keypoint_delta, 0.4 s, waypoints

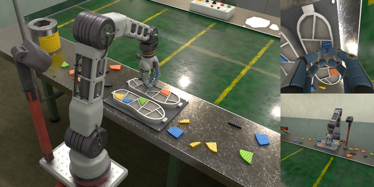R 61 825 1115, 8 99 -9, 74 0 68, 3, tips 18 -9 145, 18 9 145, -18 10 146, -18 -10 146. Camera 879, 1 62 78, 100 -2 0

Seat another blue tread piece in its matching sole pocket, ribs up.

R515491491467500468537500525t500472502i500527502m500527501r500474500
